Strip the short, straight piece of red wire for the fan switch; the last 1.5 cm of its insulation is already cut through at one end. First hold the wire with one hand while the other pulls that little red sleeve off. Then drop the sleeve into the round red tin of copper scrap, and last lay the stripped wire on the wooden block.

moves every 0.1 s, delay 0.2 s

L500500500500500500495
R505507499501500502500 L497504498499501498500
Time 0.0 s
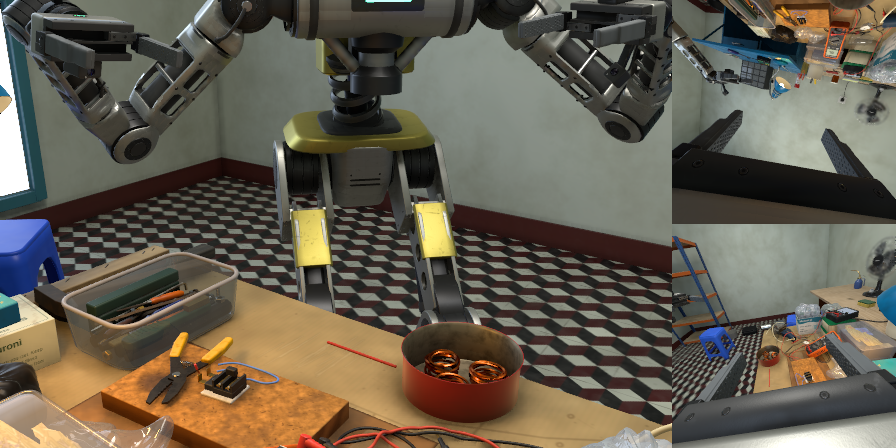C519 R447525454577517438439491421110e414565540 L571520473415512448552501415110e632560555

R512517498504500504492 L492509494497503494496
R520527497507500507500 L488515490496505490500
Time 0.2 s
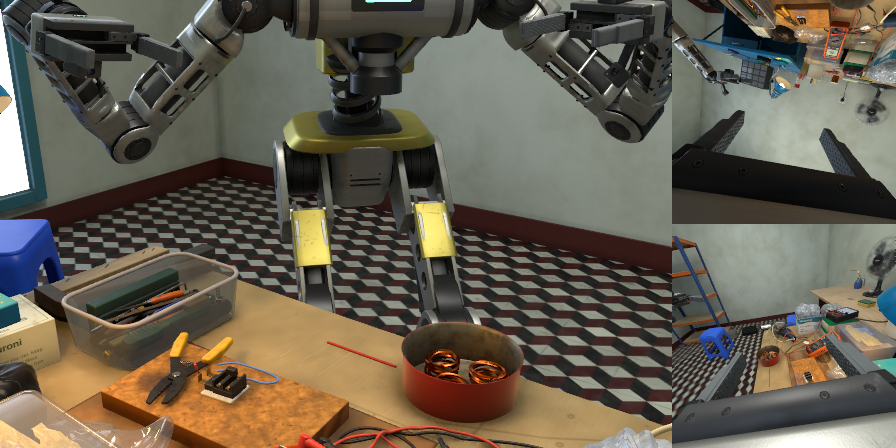C519 R448526454577518439439491421110e414565540 L570520473415512449552500414105e632560554

R527535496508500509487 L484519488495506487496
R530540496509500510500 L483520487494507486500
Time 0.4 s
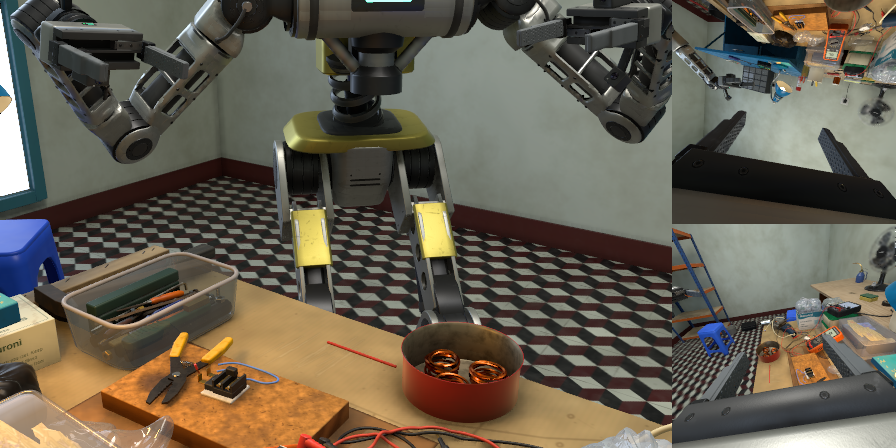C519 R452532454576525440440492421102e414565541 L568523471414517452548494413101e632559551

R531542497510500510487 L483521487494507486495
R532542497510500511500 L483521486494507486500
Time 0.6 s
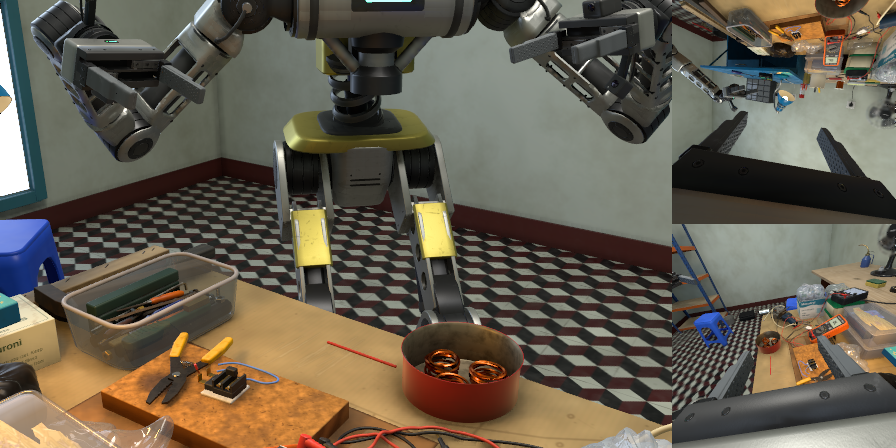C519 R458541453573535442440492420089e413565542 L564528468414524455542485411097e631558546

R532541497510500511488 L483521486494507486496
R531540497509500511500 L483520486494507486500
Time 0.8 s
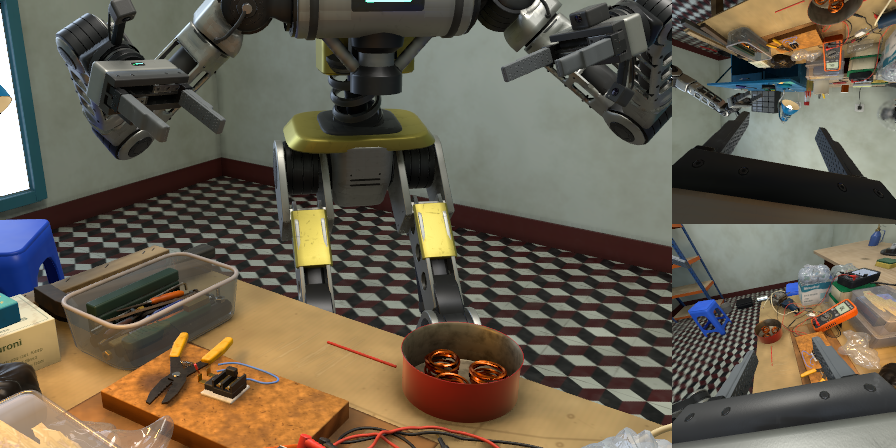C519 R466550452570545445441494420076e412563542 L560532465415531459535477409092e630558541

R531540498509500510487e501498481 L483520486494506486495
R531541497510500510500e506503476 L483521486494506486500
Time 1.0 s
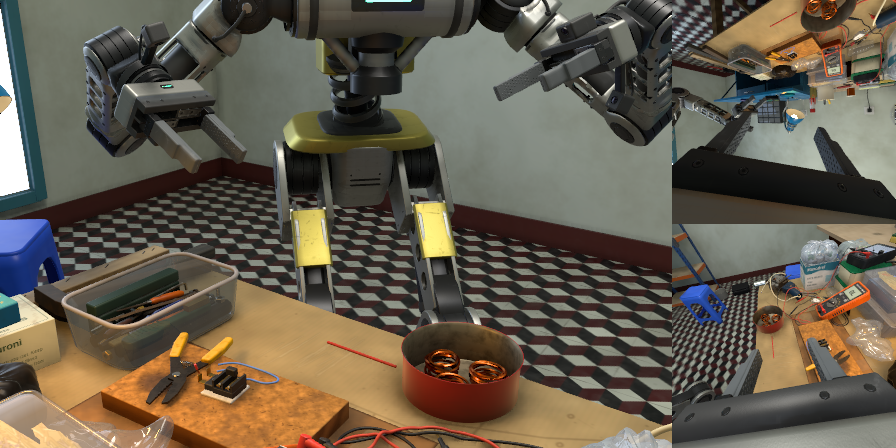C519 R472559451566555448441494419064e411562539 L556537462416539462528470409088e628557536

R531541496510500511487e512506472 L484521486494507486496
R530541496510500511500 L484520486494507486500
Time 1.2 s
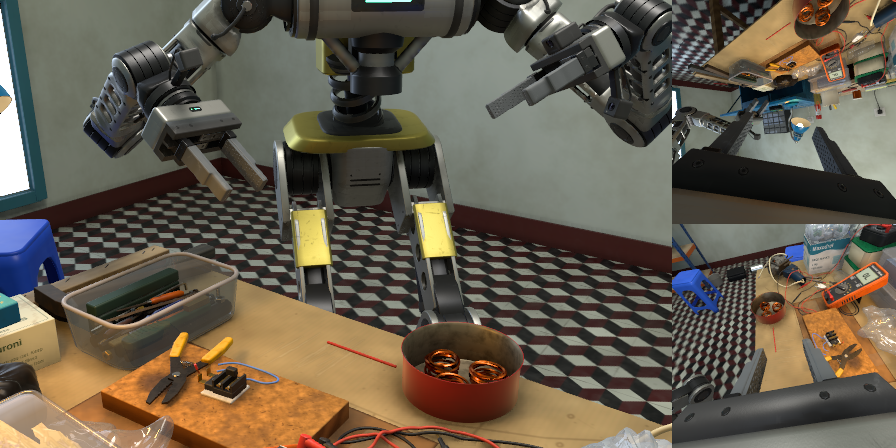C519 R479568451561563453442496419051e412562534 L553542459419546464520463409083e626556532

R529541497510500510492 L484520486493507486495
R528542496510499510500 L484520486494507486500
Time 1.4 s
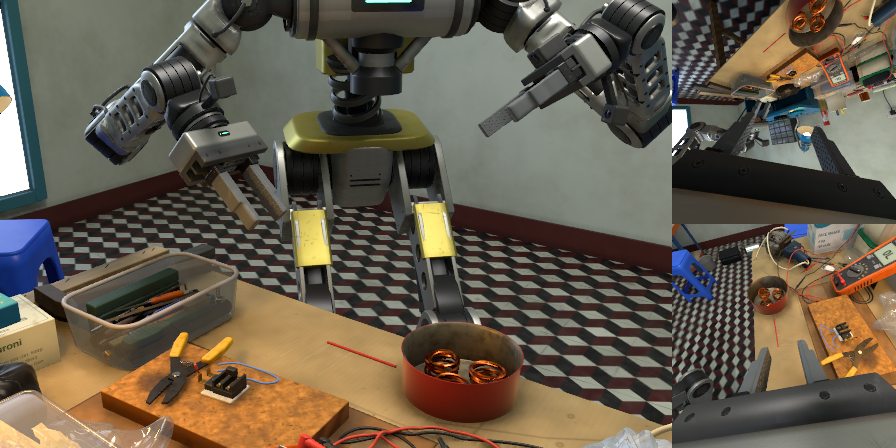C519 R486577450556571458442497419038e416564528 L549546455422553466510457410079e623555527

R527541495510499510500 L485519486494506487496
R523537494508500509500 L486518487494506488500
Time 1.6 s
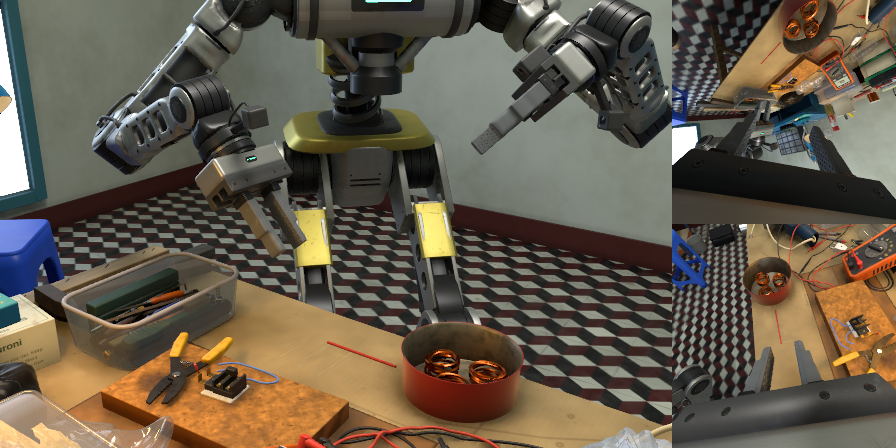C519 R492586449550578463442499418030e421567522 L546550452426559467500452412074e621554522

R517530494505500506500 L487517488495505489500
R510519496502500503500 L491512492497504492500
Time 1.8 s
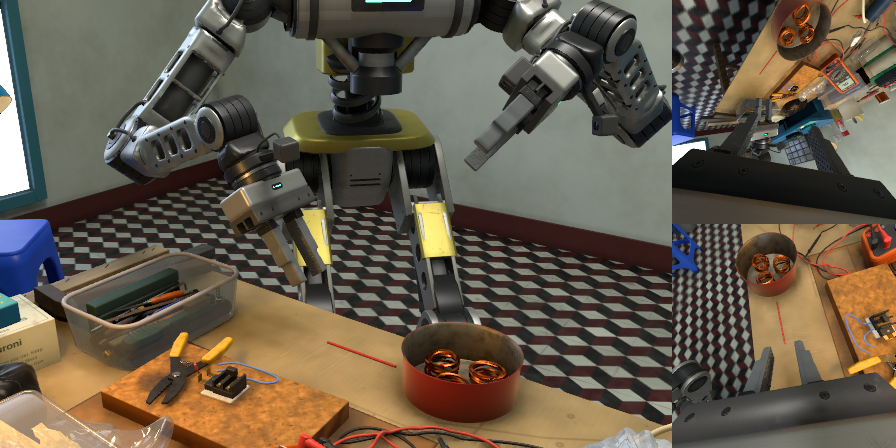C519 R497595448544584469442500418030e428569517 L542555449431564468492449415070e618553519

R504507498 L496505497498502496500
R501501500500500500500 L500500499499500499500
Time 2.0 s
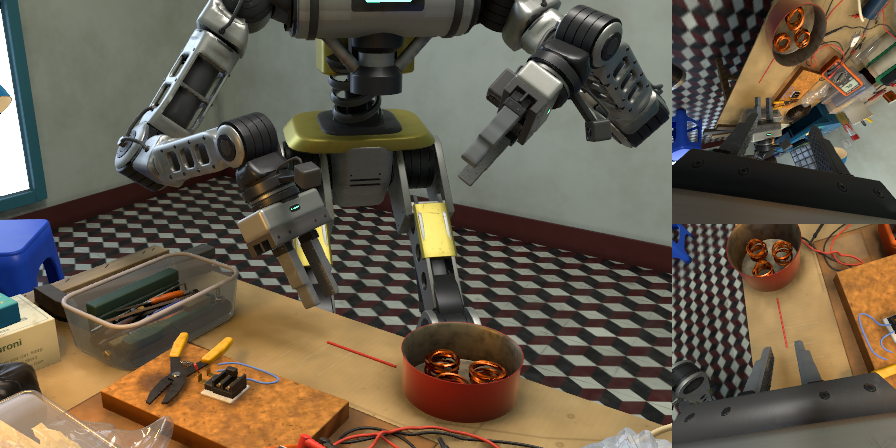C519 R500599447542586470443500418030e431570515 L540558447434568469485447416070e616552516

hold
R500500500500500500496
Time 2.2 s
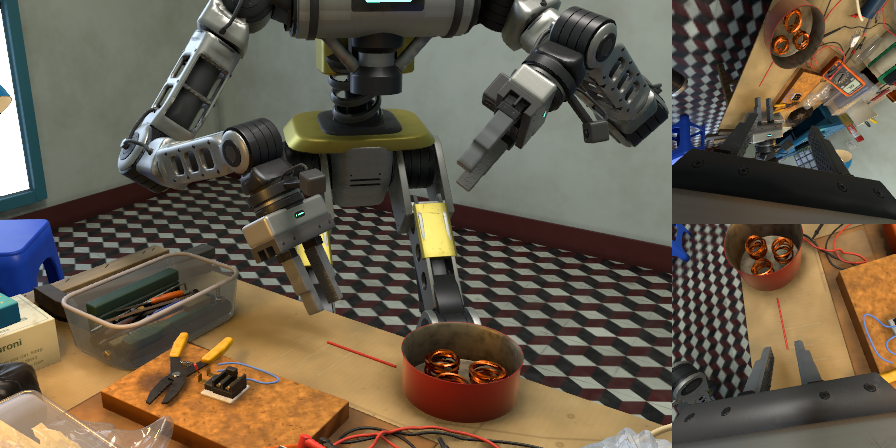C519 R500600447542586470443500418030e431570515 L540558447435569468484447417070e615552516

R504506497
R510515493500500500496
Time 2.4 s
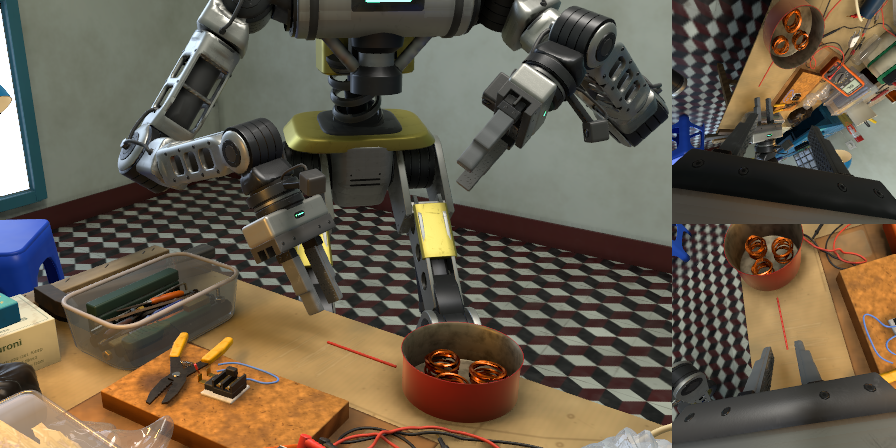C519 R500600447542586470443500418027e431570515 L540558447435569468485447417070e615552516

R512520491e516508498
R511521492500500500496
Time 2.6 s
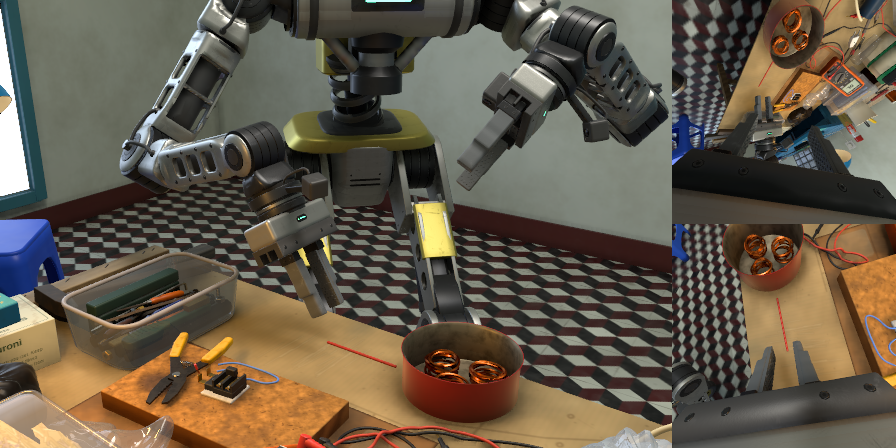C519 R502603445542586471443500418023e433571515 L540558447435569468485447417070e615552516

R507518494
R503513497500501500497
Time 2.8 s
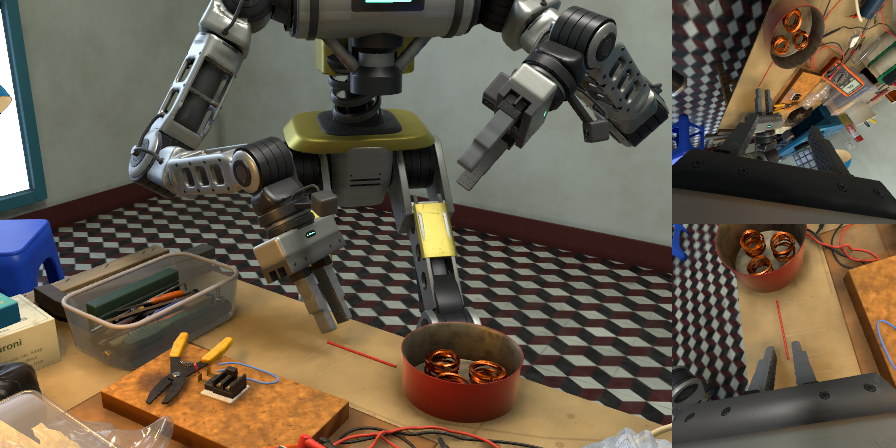C519 R504608443542586471443500418019e437573514 L540558447435569468485447417070e615552516

R501508499
R501504500500500500500
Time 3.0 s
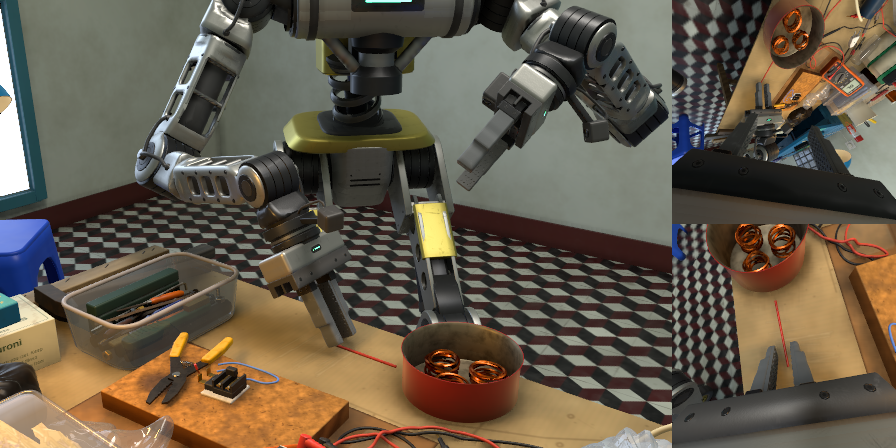C519 R505610443542586470442500418016e438574515 L540558447435569468485447417070e615552516

R500502500500500500496
hold
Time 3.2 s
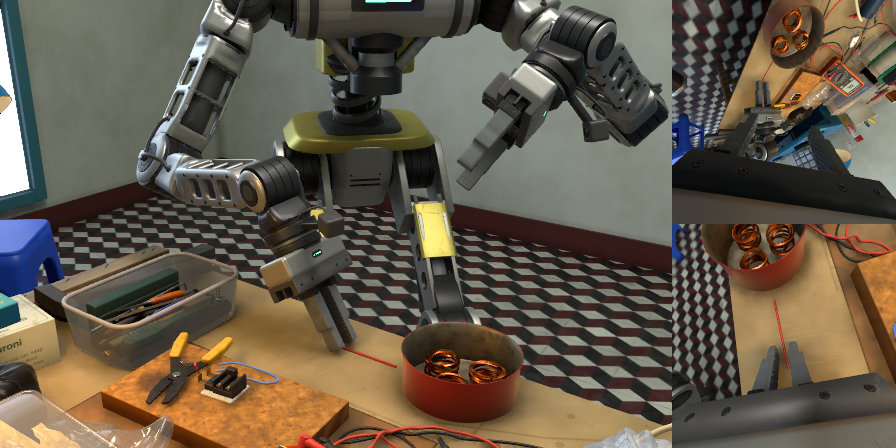C519 R505611443542586470442500419016e438574515 L540557447435569468485447417070e615552516

R500502499500500500497
hold
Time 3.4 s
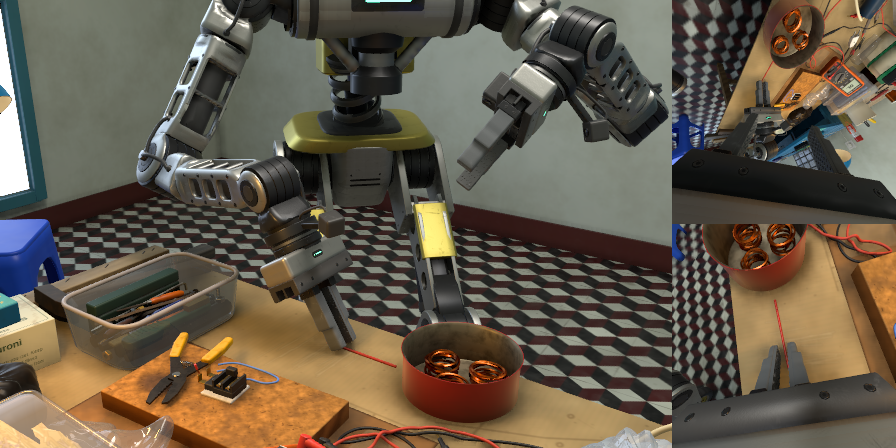C519 R505611443542586470442500419012e438574515 L540558447435569468485447417070e615552516

R500502500500500500497
hold
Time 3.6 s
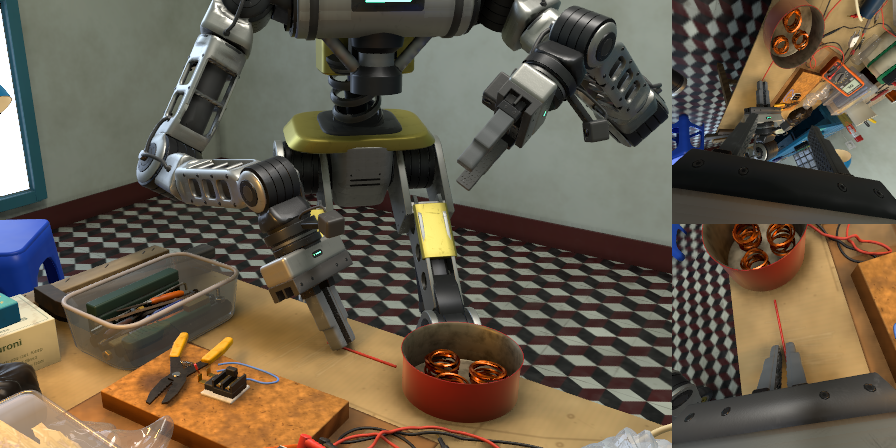C519 R505611443542586470442500418008e438574515 L540558447435569468485447417070e615552516

R500502500500500500497
hold
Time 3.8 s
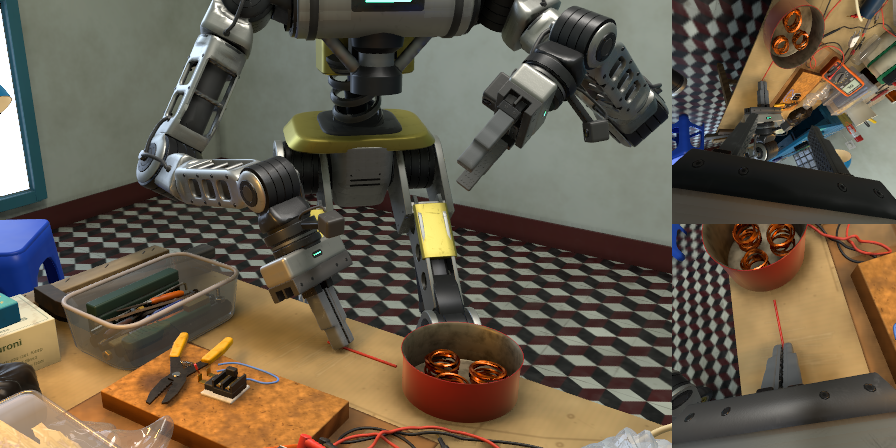C519 R505611443542586470442500418002e438574515 L540558447435569468485447417070e615552516

hold
R500491500500500500506 L495507495498502496489
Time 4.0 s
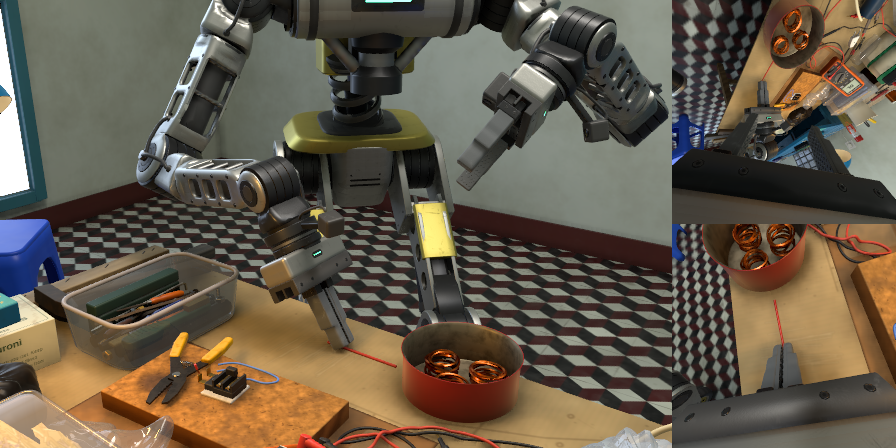C519 R505611443542586470442500418002e438574515 L540558447435569468485447417070e615552516

R500479500 L490514491496504491479
R500467499498500501500 L487517488495506488500
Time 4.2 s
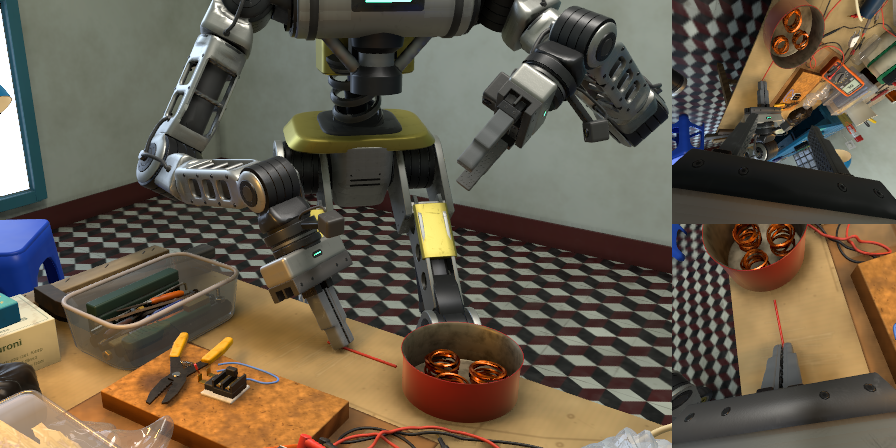C519 R505610443542586470442500418002e438573514 L539559446436570468483446417059e615552515

R501461500497500502500 L487517487495506488489
R503456499495501503500 L487518487495506488500
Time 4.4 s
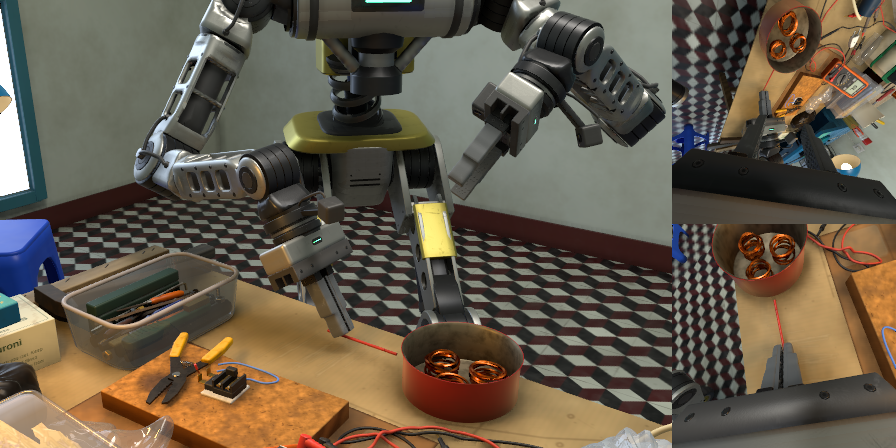C519 R506601443541585469442498418002e437572513 L536563443442575468472445421038e612551512

R505455499493501504500 L487519487494506487489
R508463500494501504500e509495486 L486520486494506487500
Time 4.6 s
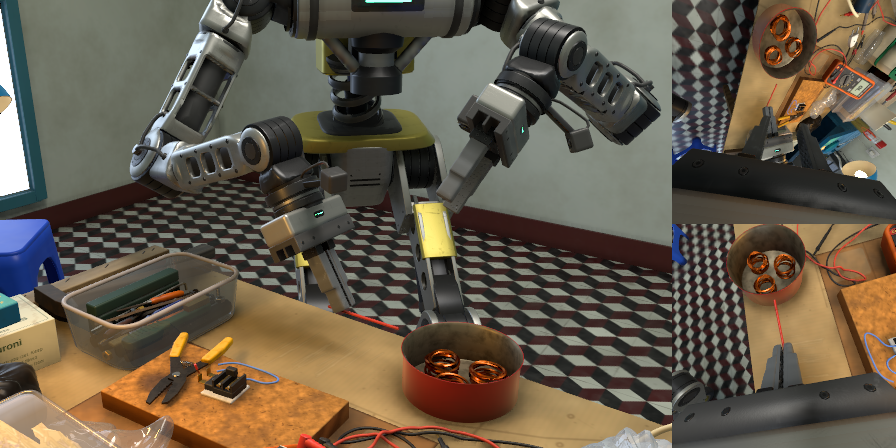C519 R506593442540585466442495419002e437570510 L534566441446578468466445424038e608549509

R510473500495501503500 L485521486495505489500
R507485500 L485522486496504492500
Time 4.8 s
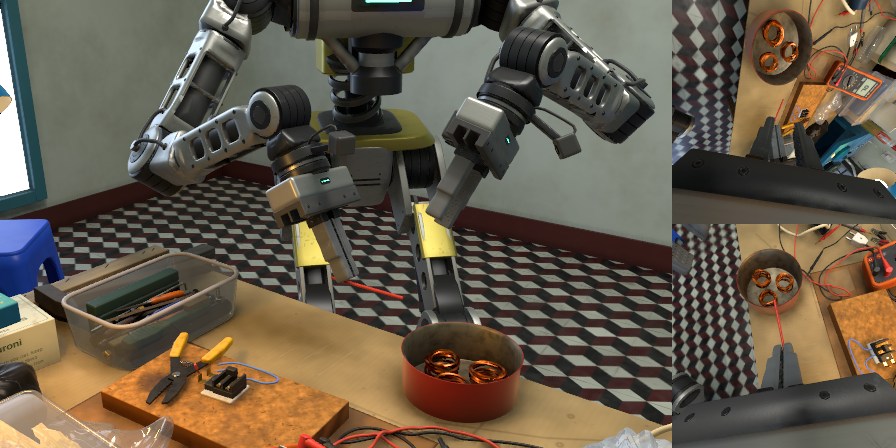C519 R508585442537585461441489420002e438569506 L531571438453582467457446428027e604548506

L485523487498503495500
L487521489499501498500
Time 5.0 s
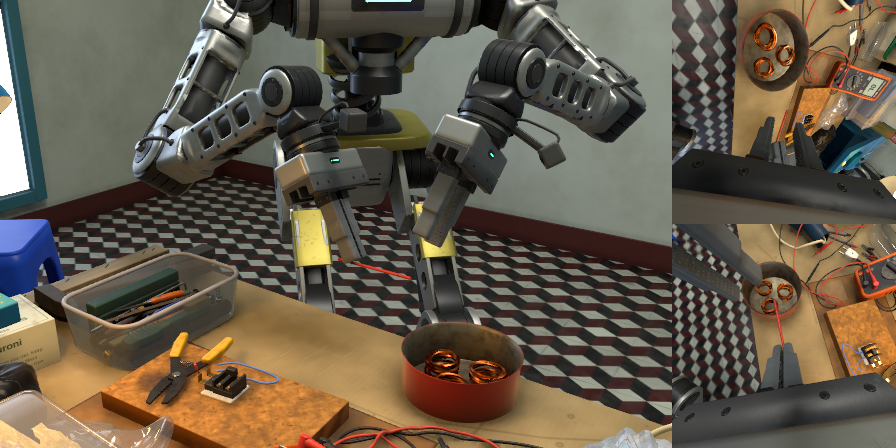C519 R509581442535584459441486420002e440568504 L527576435457584466451447431027e599548504

L490518492499500499497
L495511496500500500497
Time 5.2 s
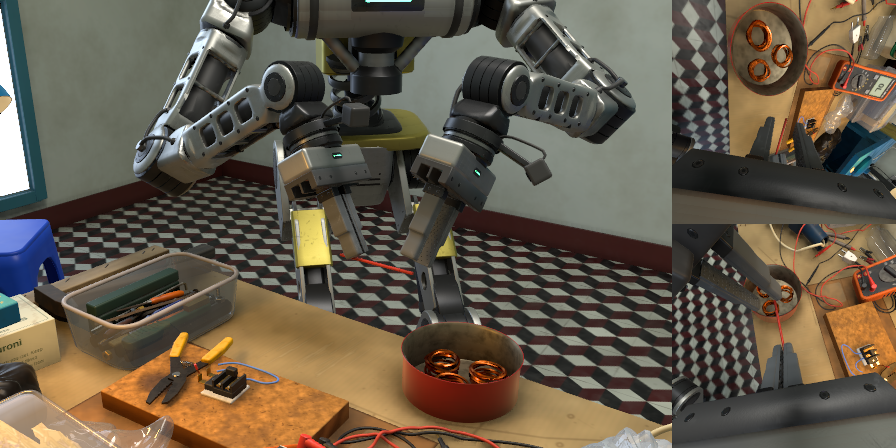C519 R509581442535584459441486420002e440568504 L524581432458584466449447432027e596548503

hold
hold
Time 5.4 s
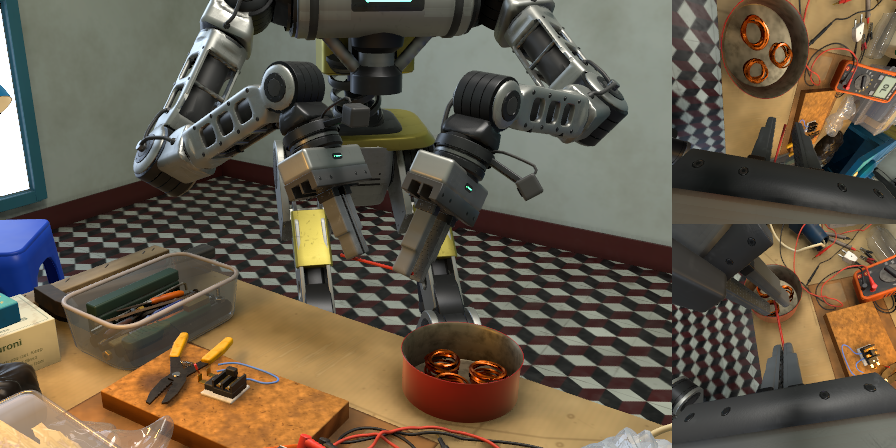C519 R509581442536584459441486420002e440568504 L523583431459584466449448432024e594549502

hold
hold
hold
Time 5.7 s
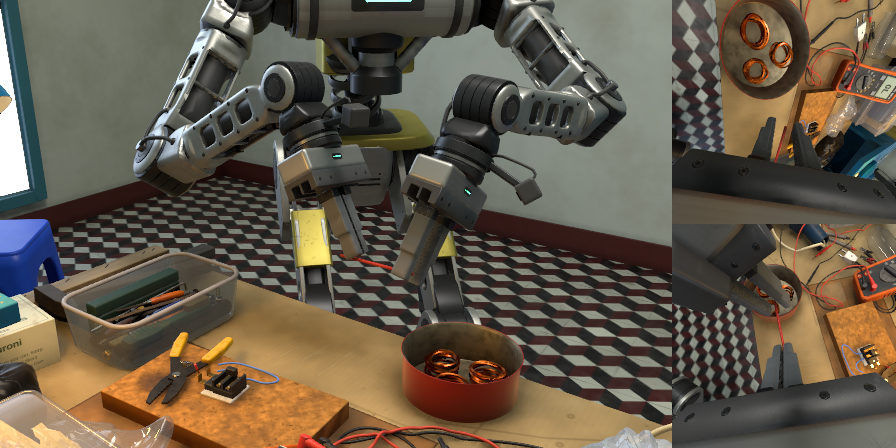C519 R509581442536584459441486420002e440568505 L523583431458584466449447432024e594549502

L500500500500500500476
hold
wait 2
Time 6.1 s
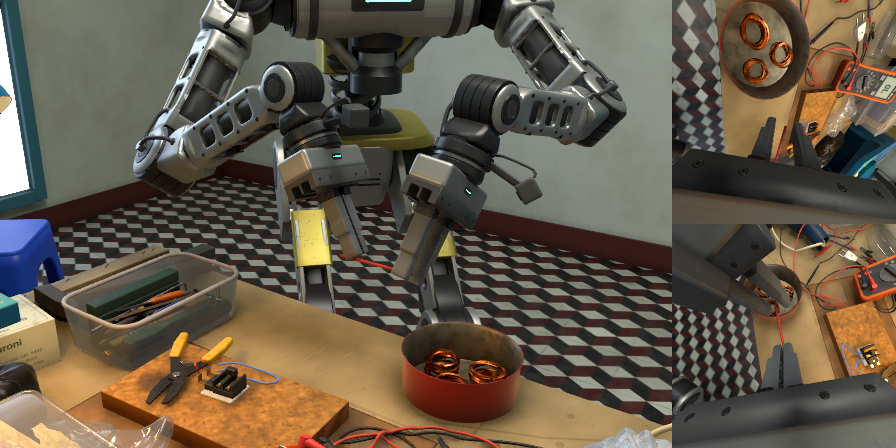C519 R509581442536584459441486420002e440568505 L523583431458584466449447432003e594549502

L501500499
L503500497e499502501
